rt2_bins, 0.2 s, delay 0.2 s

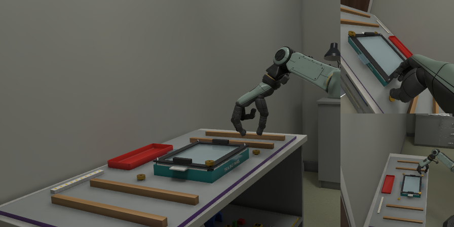R 476 -418 107, 0 0 -100, 100 -5 0, 34, tips 19 30 149, 31 82 150, 8 83 150, -13 49 79. Base. Camera 454 878 370, 22 -96 -15, -97 -22 -6

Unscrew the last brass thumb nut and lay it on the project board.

0 142 161 128 128 128 101 181 128 128 128 128 128 128 128 128 128 128 128 128 128 128 128
